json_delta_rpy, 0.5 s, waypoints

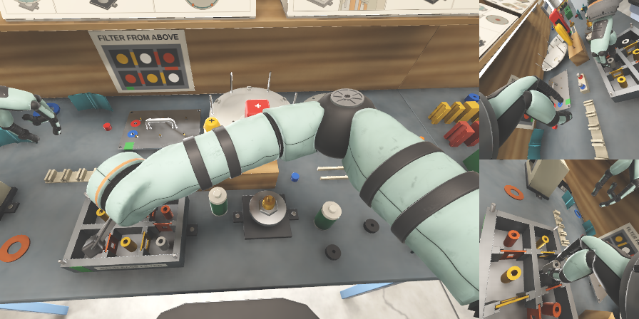R 355 203 911, 0 0 -100, 70 71 0, 5, tips 13 27 104, 13 52 106, 6 38 53. L 459 345 1018, 0 0 -100, -45 89 -1, 13, tips 13 -22 104, 13 -58 105, 6 -36 62. Base. Head -3 46. Camera 144 -1 1348, 59 -4 -81, -5 -100 1

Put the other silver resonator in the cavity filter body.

{"right": {"position": {"x": 1.7, "y": -2.2, "z": -4.0}, "rotation": {"roll": 2.2, "pitch": -1.0, "yaw": 0.0}, "grip": 0.00, "thumb": {"thumb_x": 1.4, "thumb_y": 11.0, "thumb_z": -3.6}, "index": {"index_x": 2.1, "index_y": -11.3, "index_z": -4.1}, "middle": {"middle_x": 0.0, "middle_y": 0.0, "middle_z": -0.1}}, "left": {"position": {"x": 0.0, "y": -0.2, "z": 0.1}, "rotation": {"roll": 0.1, "pitch": 0.0, "yaw": 0.0}, "thumb": {"thumb_x": -0.1, "thumb_y": -0.1, "thumb_z": 0.0}, "index": {"index_x": 0.0, "index_y": 0.1, "index_z": 0.0}, "middle": {"middle_x": 0.0, "middle_y": -0.1, "middle_z": -0.6}}}
